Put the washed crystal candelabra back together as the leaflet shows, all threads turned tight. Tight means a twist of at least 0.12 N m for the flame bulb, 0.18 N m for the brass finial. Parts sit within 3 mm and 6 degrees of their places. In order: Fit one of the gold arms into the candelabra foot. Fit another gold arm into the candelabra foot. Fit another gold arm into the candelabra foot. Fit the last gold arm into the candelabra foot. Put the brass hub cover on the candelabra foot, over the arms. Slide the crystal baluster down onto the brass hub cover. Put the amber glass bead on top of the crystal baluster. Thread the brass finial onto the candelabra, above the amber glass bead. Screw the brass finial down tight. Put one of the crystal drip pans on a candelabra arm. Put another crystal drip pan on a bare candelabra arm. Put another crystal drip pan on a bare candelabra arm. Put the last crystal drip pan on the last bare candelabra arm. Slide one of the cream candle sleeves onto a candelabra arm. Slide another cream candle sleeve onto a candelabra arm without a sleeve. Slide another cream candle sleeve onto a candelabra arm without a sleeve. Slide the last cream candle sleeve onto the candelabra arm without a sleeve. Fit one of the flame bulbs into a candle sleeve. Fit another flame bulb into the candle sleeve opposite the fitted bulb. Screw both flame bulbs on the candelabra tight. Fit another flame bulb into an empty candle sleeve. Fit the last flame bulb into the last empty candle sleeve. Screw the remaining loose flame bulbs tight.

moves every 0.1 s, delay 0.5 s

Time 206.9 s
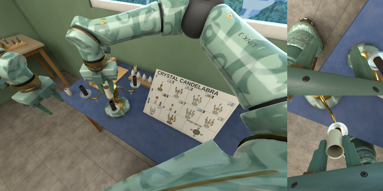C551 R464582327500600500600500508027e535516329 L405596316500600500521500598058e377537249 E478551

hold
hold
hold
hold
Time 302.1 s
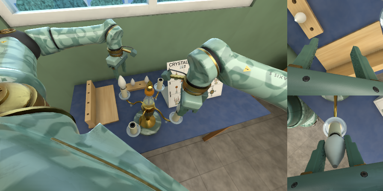C552 R537587306499600501526499597033e597540264 L469600370500600500468500405060e407538332 E534552

L521522523500459500500
L524524522500460500500
L523526519501462500500
L516523512501470500500
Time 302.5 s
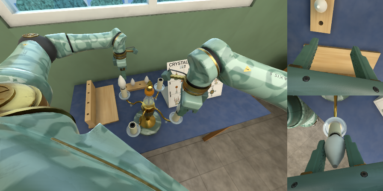C552 R537587305499600501526499597033e597540264 L470612382500600499527500404060e415543337 E534552

L508518506501479500500
L502511502501488500500
L501505501501495500500
hold
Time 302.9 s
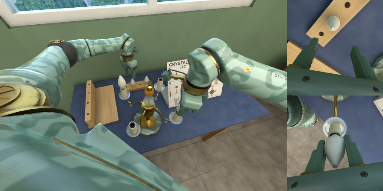C552 R537587305499600501526499597033e597540264 L478622392500600499576500436060e428550341 E534552

hold
hold
R500499499500517500500
R500499499500531500500
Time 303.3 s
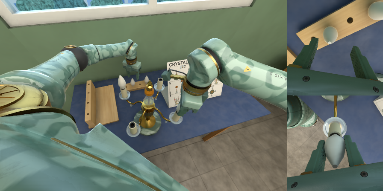C552 R537587305499600501526499597033e597540264 L481628395500600500591500459060e436555342 E534552

R501500501501528500500
R501501502500517500500
R501500501500508500500
hold
hold
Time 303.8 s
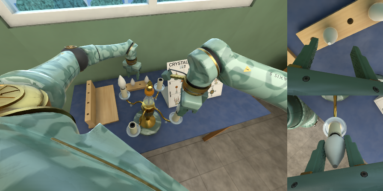C552 R537587305499600501533500594033e597541264 L481629395500600500591500459060e436555342 E534552

R500500501500502500516 L495504501
L491510502
R500500500 L492517502
R500498499501499500500 L497521501500500499500
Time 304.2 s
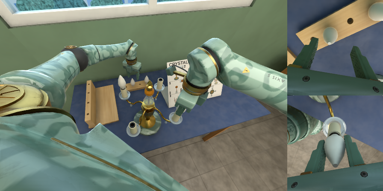C552 R537587305499600501556500583033e597542264 L481629395500600500591500459060e436555342 E534552

R500491499501492500500 L499524500
R500483499500484500500 L501524500
R500473499500476500500 L500522500
R500466499500469500511e501473500 L500518499
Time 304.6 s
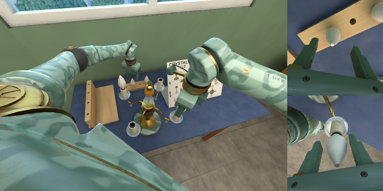C552 R537587306499600501557500582049e597543264 L479631395499600500591501459060e435556342 E534552

R505464495500469500500 L500510499
R511469488499472499500 L500503499500500500460
R523489478499478499500 L500499500500499500460
R532509471500482500500 L500499500500500500460
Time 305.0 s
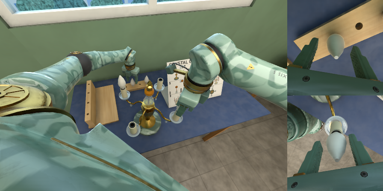C552 R537584305499600501548499588049e597540264 L478640396500600500591500459060e439561341 E534552

R538519466500484500500 L500499499501500500490
R538520465499485500500 L500499499501500500490
R537520465499485499500 L499499500500500500490
R536520466499485499500 L500498500
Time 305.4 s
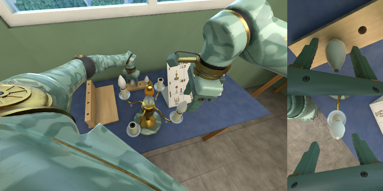C552 R539570303499600501507499600060e599528262 L478645396500600500591500459046e441564340 E534552

R537520466499485499500 L500489500
R537520466499486499500 L500478499500498500500
R537520465500485500500 L501467497500488500500
R536519465500485500500 L503462494500476500500
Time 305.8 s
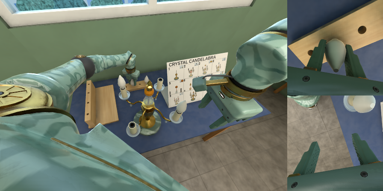C552 R553576291498600501482499598060e613530249 L478645396500600500591500459033e440564340 E534552

R536519466499485499500 L508460488499465500500
R535518469499486499500 L512461482498459501500
R528515475500489499500 L515461479498457501500
R519510481500492499500 L515462478499457500500
